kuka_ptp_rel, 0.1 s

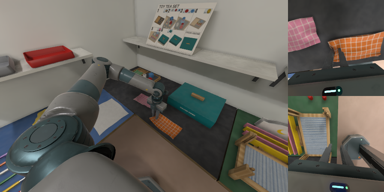R joints 101 79 -86 135 -78 97 -21, 393 -388 982, 0 3 -100, -98 21 0, 37. L joints 87 50 -107 118 -102 72 65, 516 252 774, 2 -2 -100, -9 -100 1, 19. Torso joints 646. Base. Head 38 42. Camera 120 51 1378, 58 46 -67, 62 -79 0

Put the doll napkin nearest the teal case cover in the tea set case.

L: PTP_REL {A1 -0.02, A2 -0.19, A3 0.04, A4 -0.08, A5 0.02, A6 0.03, A7 0.11}
L: GRIP(15.3)
